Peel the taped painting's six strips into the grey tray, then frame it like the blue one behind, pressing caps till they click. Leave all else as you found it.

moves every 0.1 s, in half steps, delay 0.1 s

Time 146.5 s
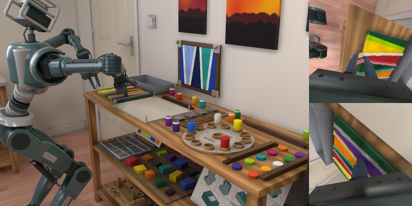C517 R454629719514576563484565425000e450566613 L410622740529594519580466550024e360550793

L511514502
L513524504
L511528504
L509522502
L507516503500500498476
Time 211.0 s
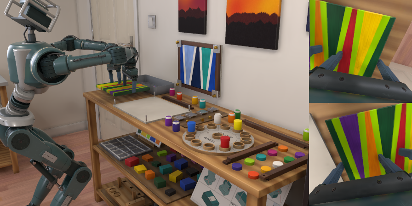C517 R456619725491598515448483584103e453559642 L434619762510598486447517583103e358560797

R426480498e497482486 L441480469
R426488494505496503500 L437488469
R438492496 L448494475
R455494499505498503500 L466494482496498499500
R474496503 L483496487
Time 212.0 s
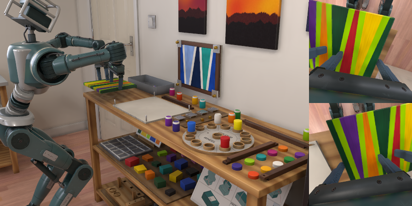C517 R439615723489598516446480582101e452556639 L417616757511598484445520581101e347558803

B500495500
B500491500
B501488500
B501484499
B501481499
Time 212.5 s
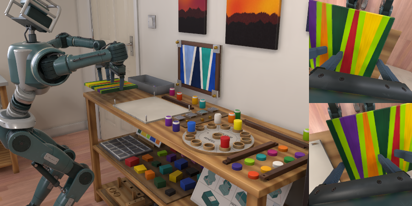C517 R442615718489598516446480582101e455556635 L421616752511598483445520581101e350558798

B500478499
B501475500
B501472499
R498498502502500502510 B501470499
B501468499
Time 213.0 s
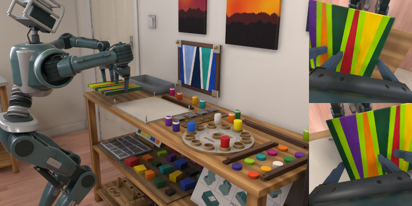C517 R450615707489598517447480582105e463556623 L429616740511598483446520582100e358558787

R498496500502500500495 B501466499
B501464499
B502463499
B502462499
B501462499
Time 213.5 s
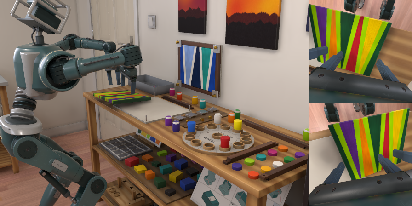C517 R461615690489598518447479582100e474556606 L441615723511598483446521582100e370558771

B501461499
B502461499
B502461499
B501462499
B501463499
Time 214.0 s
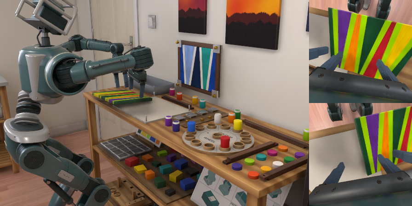C517 R473615673489598518447479582100e486556588 L453615706511598483446521582100e382558753

B501464499
B501466499
B501468499
B501470499
B501472499
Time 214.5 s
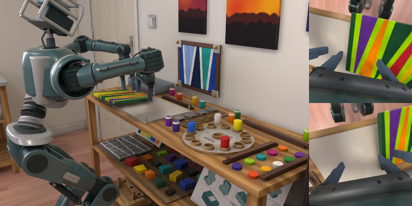C517 R483615658489598518448479583100e494556576 L462615692511598483447521582100e391558741

B501475499
B501478499
B501481499
B501485500
B501488500
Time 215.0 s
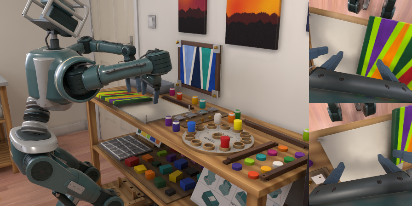C517 R490615647489598518448479583100e502556563 L470615681511598483447521582100e400558729

B500492500
B500495500
hold
hold
hold
hold
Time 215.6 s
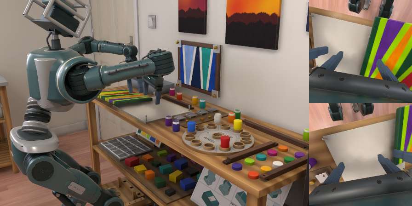C517 R492615645489598518448479583100e504556561 L471615679511598483447521582100e401558727

hold
R490500510 L489500514
R478500523498500500500 L474502532498500500500
R463500542496500503500 L454502556496500503500
R453500554496500503500 L439502573496500503500
R446500559496500503500 L432504580496500503500
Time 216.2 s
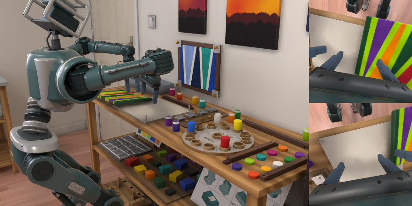C517 R486615652488598516448480583100e503555571 L464615687510598481447521582100e389560732

R443500562496498503500e484492574 L431504583496500503500e408510520
R445500562496498503500e478492576 L431504583494498503500e409508516
R445500562496500503500e476496574 L431502583494498503500e412512509
R444500560497500505500e473502572 L429504583497500505500e419514503
R444500560496500503500e469504571 L431504583497500505500e424514498
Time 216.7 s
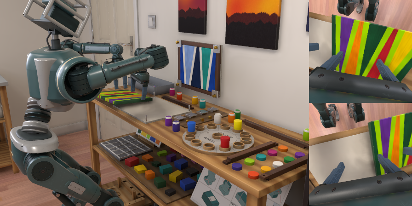C517 R472615667486598513448482583100e499554587 L447616708509597477446524580100e369563735

R446500559496500503500e465504570 L432502582496500503500e427512494
R448500557496498503500e462502565 L436502578496500503500
R460500545 L449502561
R474500532 L465502541498500502500
R487498515500500502500 L484500521
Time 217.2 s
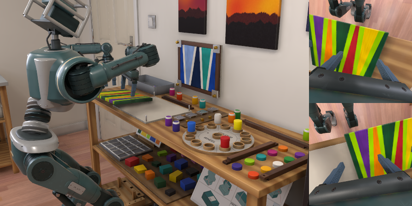C517 R459615682483598509448483584100e489555605 L429617728506596474445525580100e352566734

hold
hold
hold
R514512508 L511512506
R525524513 L521524512
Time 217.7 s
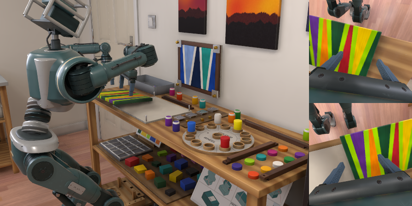C517 R457615684482598509448483583100e488556607 L427617731506596474445525580100e351566734

R530536517 L525536515500498500500
R525540515500500498500 L525540513
R517540513 L519540504
R504534509 L511534496
R494522513 L510520488
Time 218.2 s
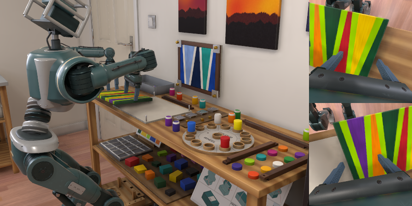C517 R463624687483598509448484584100e487562610 L433626734506596474444525579100e356568735

R489510516 L511506484
R489502516 L511500484
R487500519 L513498481500500500500
R482498524 L515496475
R477494529 L519492470
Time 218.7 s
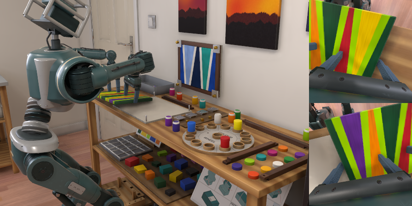C517 R462627690484599507448486584103e485564613 L435629731505597476444522579103e358568735

R475486527507500503507 L520482468495502495506
R476474525511500504500e494484501 L520472468495502493500
R481460518517500503500 L520456468498502490500
R487452507520502500500 L520446466502502487500
R500458490520502498500 L526452458503502485500e500480498
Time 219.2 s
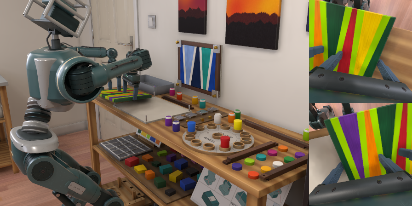C517 R461623692487599507447487584104e482561615 L437624728505598480444519580103e360567735

R512470475516500499500 L534464446502502487500
R525482462511500502500 L545478436
R534490453e541490439 L549490429
R536494446e538488435 L551496427
R538494446 L549496429
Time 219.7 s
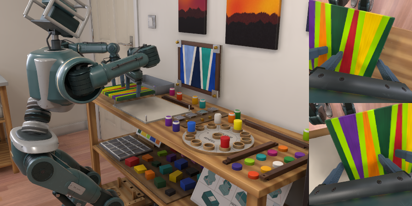C517 R468617681490598516447481582102e494555599 L447616715510598484445519582102e369562735

R538494446 L549496429
R540494443 L549496429
R540496443 L548496432
R540496443 L548496432
R540496441502502502500e518498433 L548496432
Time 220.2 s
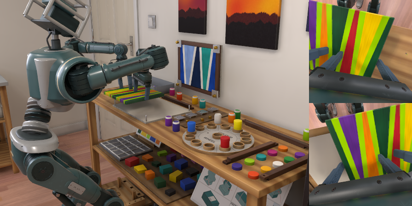C517 R480616665490598516447481582102e501555581 L459616698511598483446520582101e385560733

R541496441e514496434 L548496432500502498500
R540494443 L548496434
R539496448 L545496438
R529496460 L535496450e545492479
R519496472 L526496464e531492484
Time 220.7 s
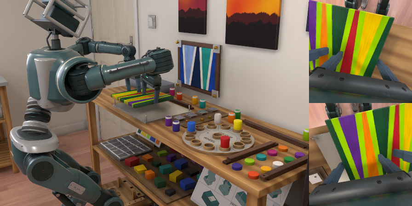C517 R491616651490598517447480583101e503555567 L469616684511598484446519582101e398559728

R508496488 L514496479
hold
hold
hold
R505500507 L510502500
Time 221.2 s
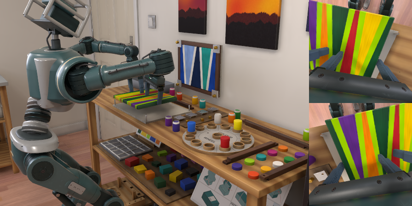C517 R493616647490598516447481583101e504556563 L473616679511598484446520582101e402558726

R515506513 L522506506
R525516522502502502500 L533516514498502498500
R529524525 L538524519
R522534520 L531534512
R513542514 L519540504
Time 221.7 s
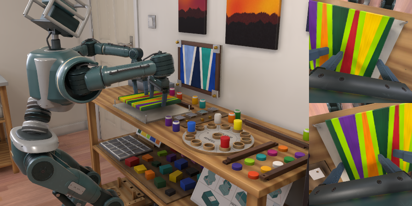C517 R500621651489598517448480583101e504560567 L479622684511598483447520582101e406562725

R505540505e501512506 L507540503
R504532497e501510496 L499534506
R508520486502502500500 L492520514500502500510
R513512475 L486510523500502500500e483498509
R517506472 L483506528
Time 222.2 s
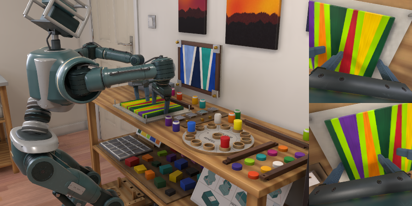C517 R502629649489598518449479583100e505563566 L479629686511598483448520583104e406566725

R517500472 L481500528500498500492
R510490478 L483490520
R501478484 L485478507500500500500
R484466483 L476468492
R470460479 L468462482
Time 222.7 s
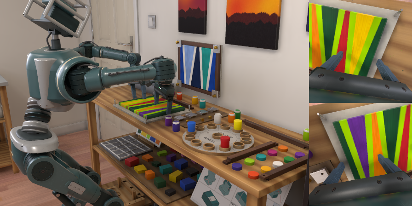C517 R503625643489598518449479583100e505561559 L474625690511598483447521582100e399564729

R468468480 L470466481
R477480484 L475478485
R488492490 L486492492
R495496497 L495498497
hold
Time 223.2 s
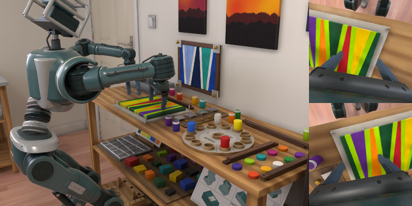C517 R498620639490598518449479583100e504559555 L468620687512598483447521582100e395561730

hold
R502490500500500500496 L501492506500504500468
R506478497500500500460 L503486516502508500460
R520462488498500500460 L507482537504522497460
R534454477496502499460e495478483 L511482559504538497460
R557450460493506497460e491472477 L515488579507552497460
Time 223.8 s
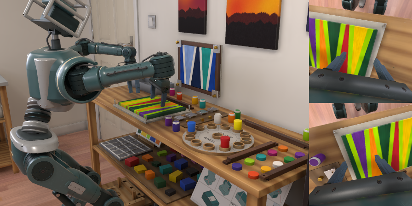C517 R501614637490598517449480584074e503556553 L469617693510598483458520589074e394561730

R575452447491508496460 L518494590509564496460
R586456440489510496465 L519498596511570496466e509502496
R590458440489510494500 L519500598511572496500e513496493
R594458437489510494500 L519500600514572497500
R593460435489510494500 L517500599516572499500
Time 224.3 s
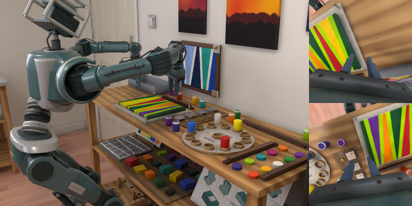C517 R522602622495599509455490589029e501552546 L474616718504599488517511598029e398561729

R586462440489510494500 L518500594516568499500
R577464446489508494500e497482507 L517500586514560499500
R558474462491506496500e498484509 L513500565512544500500
R536484477495504497500e500490508 L508500541508530500500
R516494489 L504500520
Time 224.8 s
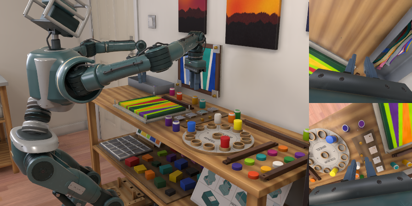C517 R542593609499600501462499593026e501548547 L477616739500600499563501577026e404562726

L501500506502504500500
hold
hold
hold
hold
B500499495
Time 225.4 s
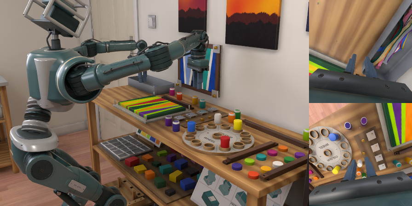C517 R543592608500600500462500593026e501548547 L478616741500600500567500575026e404562726

B501495482
B503489464
R504502497500500500500 B504483449
B505480440
R500500498 B504480439
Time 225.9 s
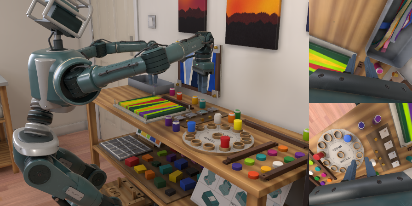C517 R547592581500600500476500597026e496548527 L501616722500600500576500564026e426562717

L500500500 B504483446
B503487459
B502493477
hold
hold
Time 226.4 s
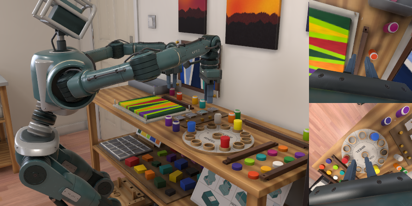C517 R547592555500600500489499599026e490548509 L520616701500600500584500554026e445562707

hold
hold
hold
hold
L500514500
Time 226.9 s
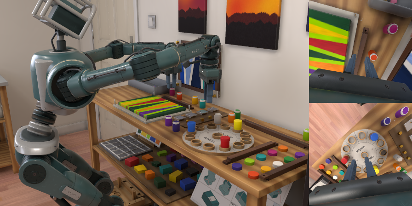C517 R547592557500600500488500599026e490548509 L519616702500600500584500554026e444562707

L500530502
L498546502
L498552502
L498550502
L500542502
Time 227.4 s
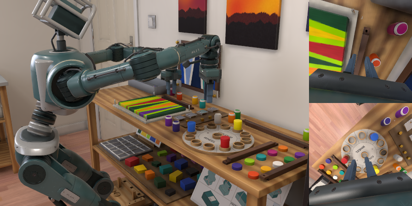C517 R547592556500600500488500599026e490548509 L519626702500600500584500554026e444566708

L500530502
L500520500500500500474
L500510500
hold
hold
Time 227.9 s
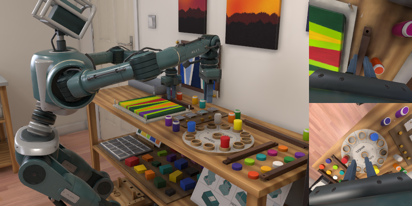C517 R547592556500600500488500599026e490548509 L519632703500600500584500554019e445570708

L500500500
L500490500
L498476500
L496452501
L494436499e494462503
L488432500500492500500e491460506
